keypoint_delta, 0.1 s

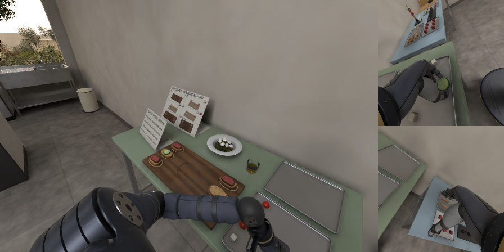R 514 306 -9, 0 100 0, 78 0 63, 96, tips 15 -12 123, 21 106 124, 4 106 125, -13 107 122, -28 104 102. L 242 600 147, -6 99 -12, -88 0 47, 24, tips 15 -20 124, 15 -73 125, 7 -44 74, -10 -40 66, -22 -39 59. Base. Camera 619, 0 51 86, 100 0 0

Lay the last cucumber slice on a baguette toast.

R500500500t500500500 L500499500515500492486500507t500497500i500504500m500500499r500500500l500500500 B500500500
